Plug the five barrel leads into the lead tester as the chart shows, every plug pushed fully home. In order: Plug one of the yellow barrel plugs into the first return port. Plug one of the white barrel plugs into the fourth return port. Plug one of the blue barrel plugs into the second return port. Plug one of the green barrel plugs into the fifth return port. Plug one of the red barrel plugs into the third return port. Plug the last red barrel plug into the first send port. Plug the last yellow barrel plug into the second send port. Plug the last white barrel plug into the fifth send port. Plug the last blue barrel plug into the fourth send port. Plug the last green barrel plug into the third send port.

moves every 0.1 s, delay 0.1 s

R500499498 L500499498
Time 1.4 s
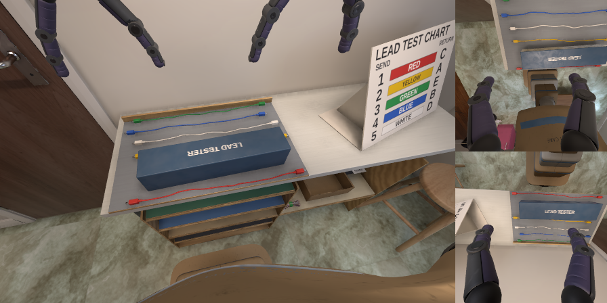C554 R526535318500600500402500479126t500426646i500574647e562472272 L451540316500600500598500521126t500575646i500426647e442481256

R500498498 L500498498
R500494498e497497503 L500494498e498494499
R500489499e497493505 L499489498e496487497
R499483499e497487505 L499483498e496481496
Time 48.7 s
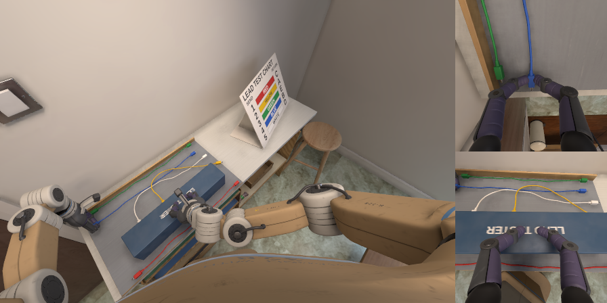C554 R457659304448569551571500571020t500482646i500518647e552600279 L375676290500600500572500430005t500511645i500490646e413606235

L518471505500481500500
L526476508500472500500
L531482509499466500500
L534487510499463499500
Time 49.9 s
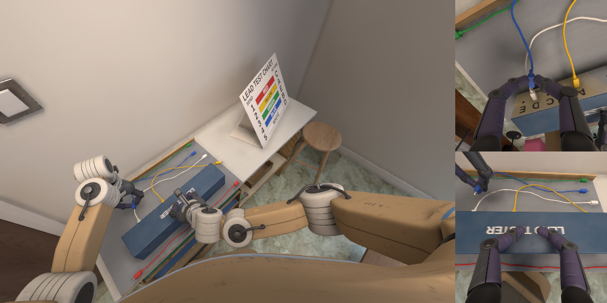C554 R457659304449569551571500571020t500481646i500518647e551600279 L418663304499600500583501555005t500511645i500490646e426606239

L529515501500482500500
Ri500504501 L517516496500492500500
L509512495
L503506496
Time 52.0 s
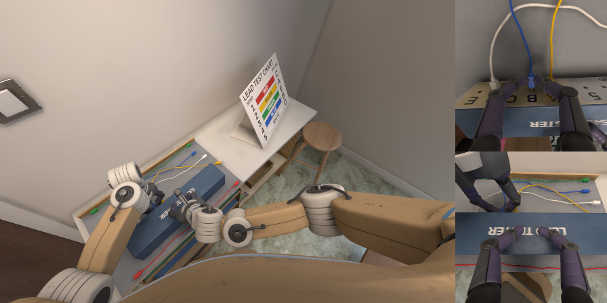C554 R457658304447568550570502571024t500479648i500519647e552600278 L430670303500600500569500572005t500511645i500490646e432607237

Rt500499500
R503503499500500499500 L500498500
R504508500500500497500t500500499i500501500 L499498501
R505509500t500501499 L501499499
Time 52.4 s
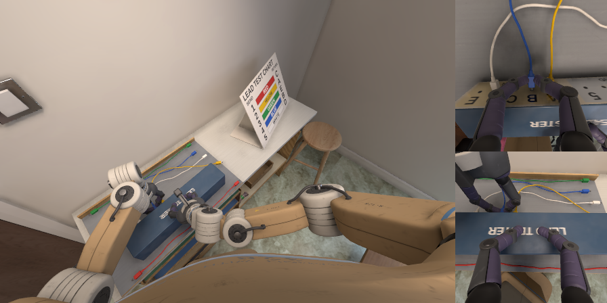C554 R456659304448569551571501571024t500478647i500519647e552600278 L430670303500600500569500572005t500511645i500490646e432607238

Rt500502499 L504499497
L505499496
Rt500503500i500500501
Rt500504500
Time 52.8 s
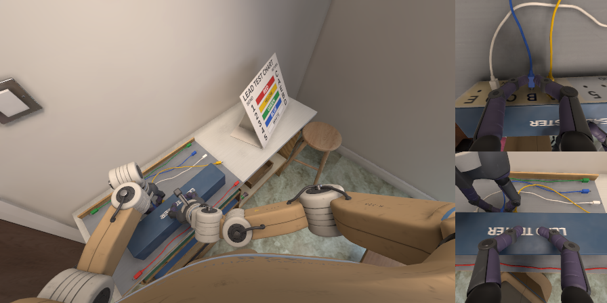C554 R457659304448569551571501571024t500478647i500519646e552600278 L431670303500600500569500572005t500511645i500490646e432607237

hold
Rt500505499
Ri500499501 L503500496
Rt500506499 L505500495
L507501493
Rt500506499i500498501 L508501492
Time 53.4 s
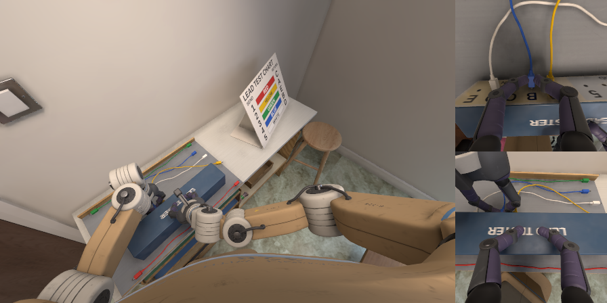C554 R457659304448569551570501571022t500480646i500519647e552600278 L431670302499600501569500572005t500511645i500490646e432607236

L508501492
hold
hold
L502500497t500479489i500532480
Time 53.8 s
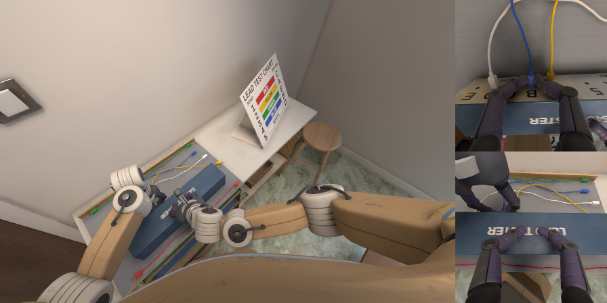C554 R457659304448569551570501571019t500482646i500518647e552600278 L432670301499600501569500572005t500511645i500490646e432608235

L501499499t500490496i500516493
Rt500503499 L501498499t500501500i500499500
Rt500502499 L500496500t500502500i500498500
Ri500499501 L495488502t500504500i500496500
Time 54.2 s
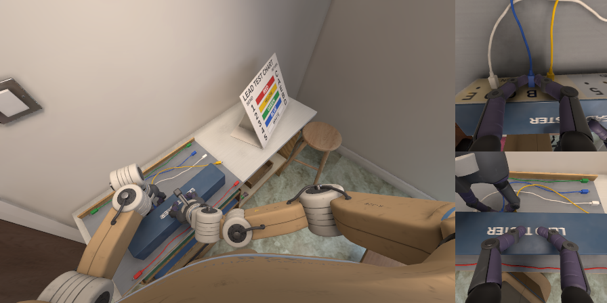C554 R457659305448569551571500571017t500484646i500517646e552600278 L432670301500600500569500572010t500514645i500487646e432607236

L486479505501500501500
Rt500500501 L470480502503500503500i500497500
R504508498499500498500 L455486497505500506500t500502500i500497500
Rt500499500i500501501 L445492493507500507500
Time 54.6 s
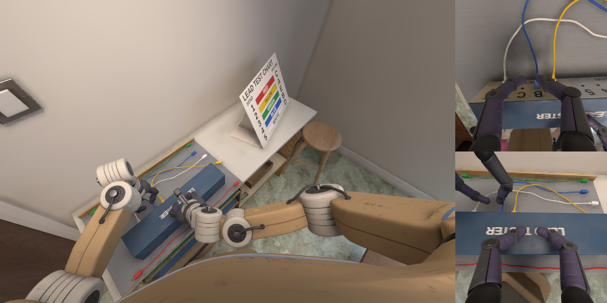C554 R457659304448569551570500571016t500484646i500517647e551600278 L420663302496600504569500572016t500517645i500484646e424608235

Rt500498500i500501501 L443496491508501507500t500502501
L442498491508501508500
Rt500498501i500502501 L441499491507501509500
Rt500497501 L443504494507500509500
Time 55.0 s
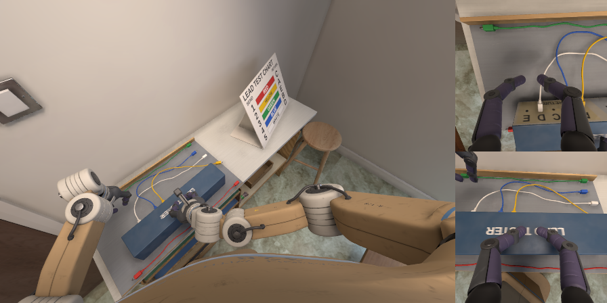C554 R457659305449569551571500571016t500484645i500517646e552600278 L396662299486598515570500571019t500519646i500483646e420609227

L445512496508500508500
R504508498 L452518498507500507500
Rt500496502i500503502 L460520499506501507500
L474516500504501505500i500499501
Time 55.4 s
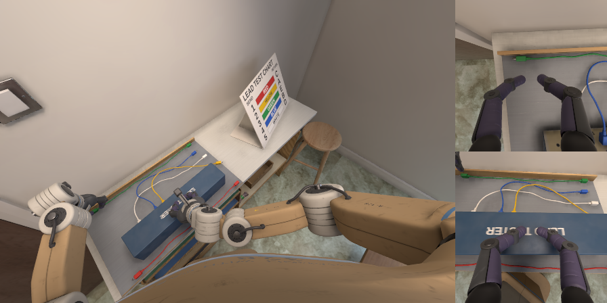C554 R457659305449569551571500571016t500484645i500517646e552600278 L375669298477594523570500571019t500519646i500483646e425609228

Rt500495502 L484510500503500504500
L494504500
Rt500494502i500504502 L499501500501500501500
hold
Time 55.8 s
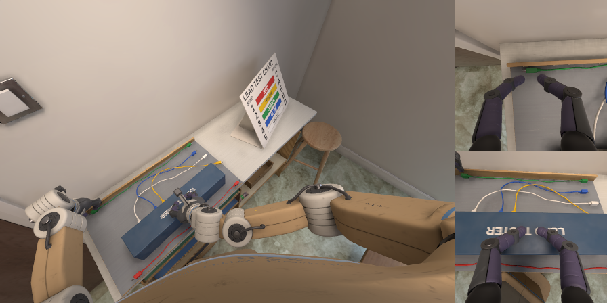C554 R457659305448569551571500571016t500484645i500517646e552600278 L371672298474593526570500571020t500519646i500482647e425609229

Rt500493502
Rt500493503
Rt500492503i500505502
L500499499500501500500
Rt500491503 L500501497501508501500e501501494
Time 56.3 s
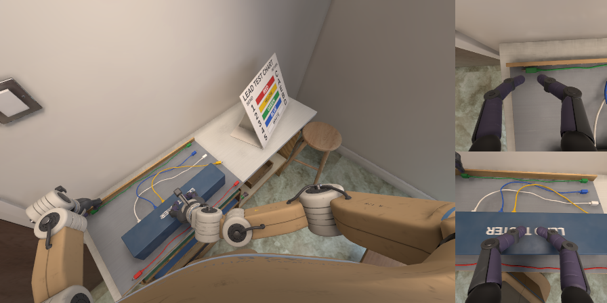C554 R457659305448569551570500571016t500484645i500517646e552600278 L371672298474593526571500571020t500519646i500482647e425609229

Ri500506502 L501504496503517502500
L501507494504525502500
Rt500490503 L501508493504528502500
L501510494504523502500
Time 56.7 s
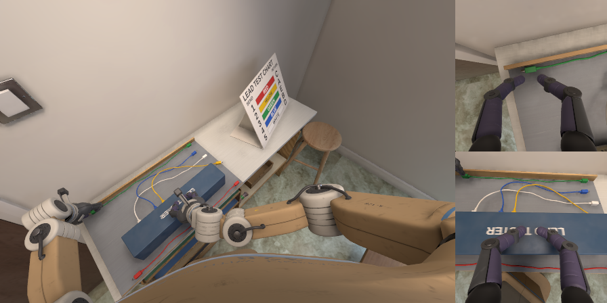C554 R457659305448569551570500571017t500483646i500517646e552600278 L371674297480591535586500551020t500519646i500482647e428610226

Rt500489503i500507502 L500511496503515501500
L500509499502507500500
L499505501
Rt500489503 L497502504
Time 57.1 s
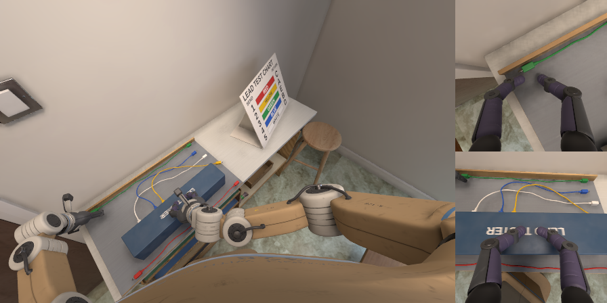C554 R457659305448569551570500571017t500483646i500517646e552600278 L371679296486590541594500533020t500519646i500482647e427610227

L495500507
Rt500489503i500508503 L498499509
Rt500489503 L503497508
Rt500489503 L504491504
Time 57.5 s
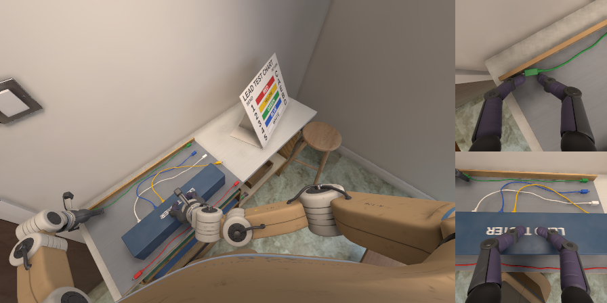C554 R457659305448569551571501571019t500482646i500517646e552600278 L370679299486590541594500533020t500518646i500482647e425609229

L504486503499498500500
Ri500508502 L509488510498485499500
L517493520496472498500i500500499
L521499527496469498500t500500499
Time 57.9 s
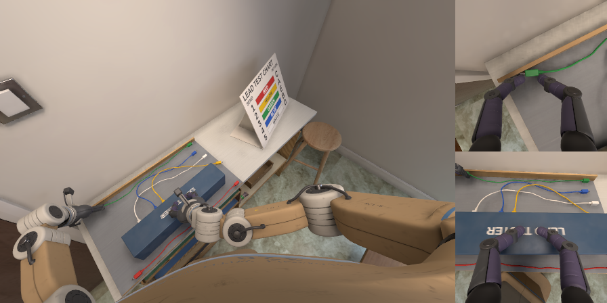C554 R457659305448569551571501571020t500481646i500517647e552600279 L373676302482591537589499545020t500519646i500482647e427609231

Ri500508502 L518503526496473498500
Ri500509502 L509506517498484500500e494492523
Rt500491502 L502507509499493501500t500499500e495496512
Rt500492502 L498505503t500494498i500510497e497499505
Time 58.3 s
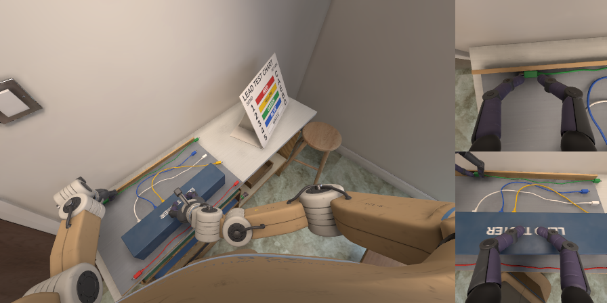C554 R457659305448569551571501571021t500480646i500518646e551600278 L378678310474593526571500571021t500519645i500481646e425606239

L498502501t500487495i500519493
Rt500493502 L502499495t500481492i500526488
L507499488t500482493i500523490
Rt500494502 L511499483t500485494i500519492
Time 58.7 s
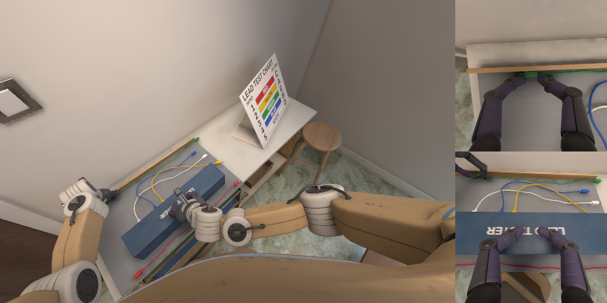C554 R457659305448569551570501571022t500480646i500519646e552600278 L379679309474593526570500571000t500510642i500494641e427607237

Ri500507503 L512498482t500511505i500486507
Rt500495502 L507490488500503500500t500511504
L500483494498508500500t500509503i500487505
L495483495495519501500
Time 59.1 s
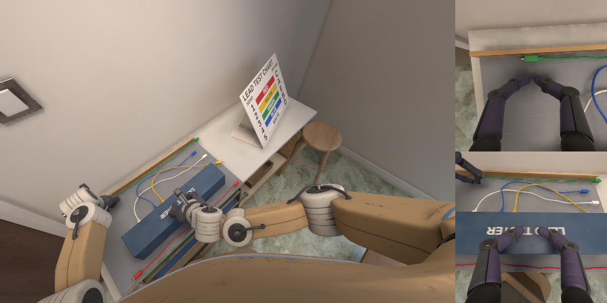C554 R457659305448569551571501571022t500480646i500519647e552600278 L383677304474593527573500569015t500517646i500486646e429609231

Rt500496502i500506503 L493488492492530501500
L491493489491537501500
L491495488491540501500
L492495488490540501500
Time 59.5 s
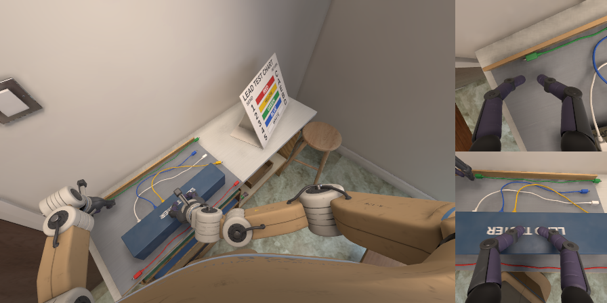C554 R457659305448569551571501571022t500481646i500519647e552600279 L380673300484596525595508532020t500518646i500482647e424609228

Rt500496501 L492495489490541501500
Rt500497501i500505502 L492496491490540500500
L495497493490540500500
L497498496490540501500
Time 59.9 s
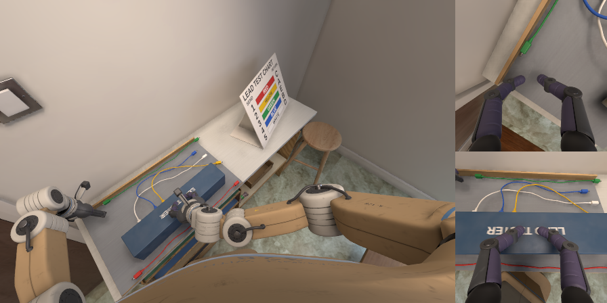C554 R457659305448569551571500571021t500481646i500519647e552600279 L377671296495598517596509473020t500518646i500482647e419608232

L499500499490541501500
Rt500498501 L500500500491537501500
L501500500492531500500
L501499500495523500500
